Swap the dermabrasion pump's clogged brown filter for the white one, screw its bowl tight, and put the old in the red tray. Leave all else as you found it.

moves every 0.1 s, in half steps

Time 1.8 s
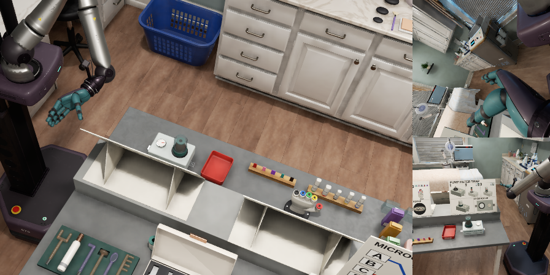C553 R409838509498506400404528503096t515488623i521606624m504606625r487607622l472604602e413763610

R496500498
R492496489504494505500
R487490474509486509500
R477480454518474517500
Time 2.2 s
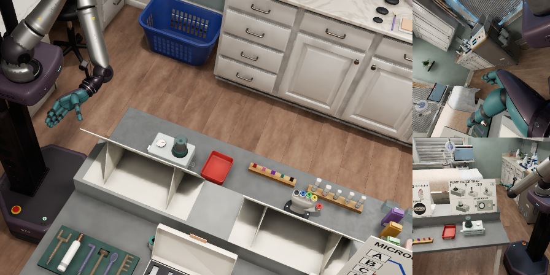C553 R408837507503508400403524500096t515488623i521606624m504606625r487607622l472604602e412762609

R467472434525462525500
R464468419533452532500
R464466412535446535500
R471468407536444538500e436434450
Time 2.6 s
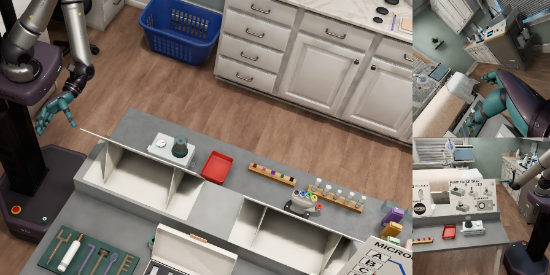C553 R405833496522525406403512480096t515488623i521606624m504606625r487607622l472604602e405752603

R477470403536444538500
R490474401534444539500
R503476399534444539500
R520480397532444538500
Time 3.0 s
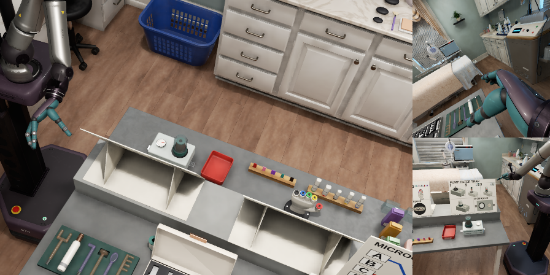C553 R404829481542549424413498451096t515488623i521606624m504606625r487607622l472604602e395742593

R540484397529442539500
R561490401527440538500
R581496410526438537500
R594502419525438534500
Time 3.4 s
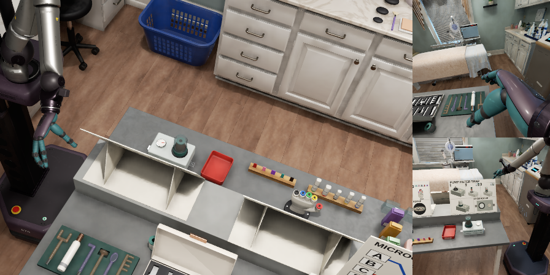C553 R415829464550572453439492422096t515488623i521606624m504606625r487607622l472604602e394739580

R604508427525436534500
R609512434523436533500
R612514440522438530500
R604514452520444527500e518516412
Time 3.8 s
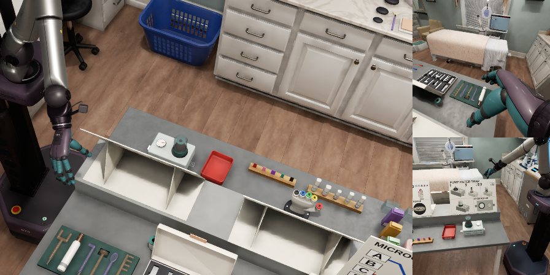C553 R431832456548585478467495406096t515488623i521606624m504606625r487607622l472604602e397740565

R585512464516454520500e519518428
R558508477511468513500e513514450
R532502488e508510473
Re504506489
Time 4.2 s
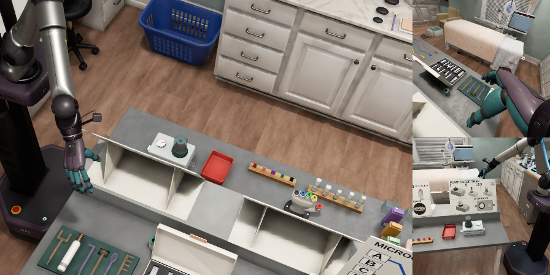C553 R442834451542590495488500401096t515488623i521606624m504606625r487607622l472604602e400743555

R504498500500498500500
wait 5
R497498501
R495498502
hold
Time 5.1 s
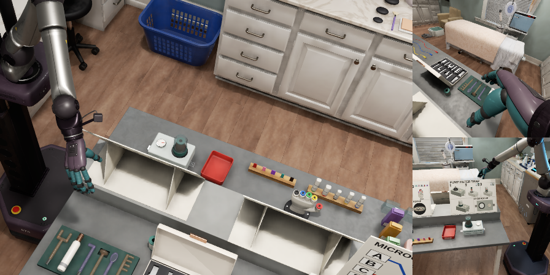C553 R443834451542590495489500401096t515488623i521606624m504606625r487607622l472604602e400743555

hold
R497498501
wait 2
B501499500
B508495500
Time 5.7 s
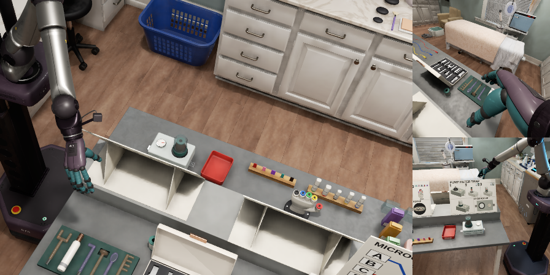C553 R442834451542590495489500401096t515488623i521606624m504606625r487607622l472604602e400743555

B520488500
B533480500
B543473500
B550469500
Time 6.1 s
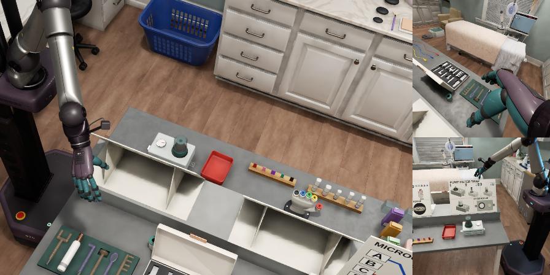C553 R451833442543590495489500401096t515488623i521606624m504606625r487607622l472604602e409743545

B552467499
B551468499
B545472500
B535478500
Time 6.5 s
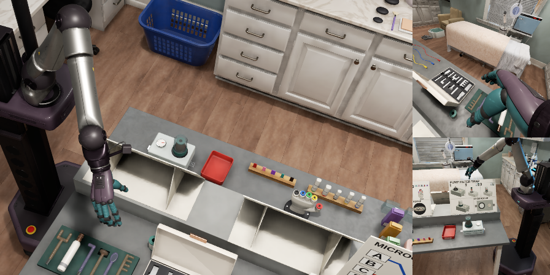C553 R468834422542591495489500401096t515488623i521606624m504606625r487607622l472604602e426743526

B523486500
hold
hold
hold
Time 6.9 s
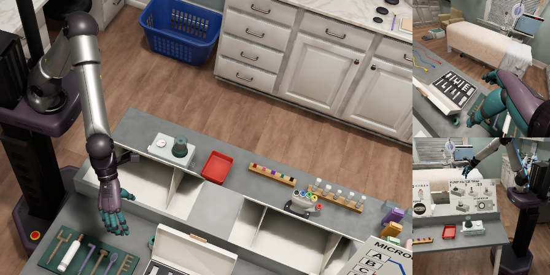C553 R473834418542590495489500401096t515488623i521606624m504606625r487607622l472604602e430743521

hold
hold
hold
hold
